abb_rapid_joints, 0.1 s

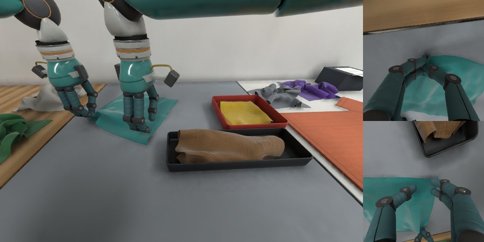R joints 84 12 -70 69 -106 88 88, 451 85 47, -1 0 -100, -97 26 1, 27, tips 0 -23 145, 12 22 146, -12 22 146. L joints 81 59 -86 83 -89 70 35, 515 275 32, 0 0 -100, 99 -11 0, 0, tips 0 7 146, 12 -4 147, -12 -5 147. Torso joints 481. Base. Head 0 38. Camera 194 0 248, 79 0 -62, 0 -100 0
T_ROB_R: MoveAbsJ [83.5,11.9,-70.2,69.5,-106.0,87.6,87.6], vmax, fine, tool0;
T_ROB_R: g_MoveTo 27.1;
T_ROB_R: Set_thumb [0.0,-22.7,145.4];
T_ROB_R: Set_index [11.5,21.5,146.3];
T_ROB_R: Set_middle [-11.5,21.6,146.4];
T_ROB_L: MoveAbsJ [80.5,59.3,-85.6,83.5,-89.3,69.6,34.8], vmax, fine, tool0;
T_ROB_L: g_MoveTo 0.0;
T_ROB_L: Set_thumb [0.0,7.4,145.8];
T_ROB_L: Set_index [11.5,-4.2,147.0];
T_ROB_L: Set_middle [-11.5,-4.6,147.0];
Set_torso [480.9];
Set_base [0.0,0.0,0.0];
Set_head [0.1,38.0];

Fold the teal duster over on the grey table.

T_ROB_R: MoveAbsJ [82.6,11.0,-70.7,69.5,-107.0,87.0,91.8], vmax, fine, tool0;
T_ROB_R: g_MoveTo 27.7;
T_ROB_R: Set_thumb [0.0,-22.4,145.5];
T_ROB_R: Set_index [11.5,21.9,146.4];
T_ROB_R: Set_middle [-11.5,21.9,146.5];
T_ROB_L: g_MoveTo 0.3;
T_ROB_L: Set_thumb [0.0,-10.0,137.2];
T_ROB_L: Set_index [11.5,9.4,140.5];
T_ROB_L: Set_middle [-11.5,8.8,140.5];
Set_base [-0.1,0.1,0.0];
